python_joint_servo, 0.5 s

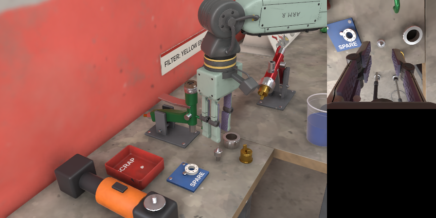R joints 39 103 -82 106 -75 94 -115, 682 131 94, 0 0 -100, 7 -100 0, 36. Torso joints 578. Camera 263 567 498, 71 -49 -50, -61 -79 -8
arm.servo_j([0.679, 1.805, -1.424, 1.853, -1.308, 1.638, -2.007])
arm.gripper.move(0.036)
torso.move(0.578)

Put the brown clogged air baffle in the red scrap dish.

arm.servo_j([0.590, 1.908, -1.320, 1.567, -1.231, 1.810, -2.294])
arm.gripper.move(0.044)
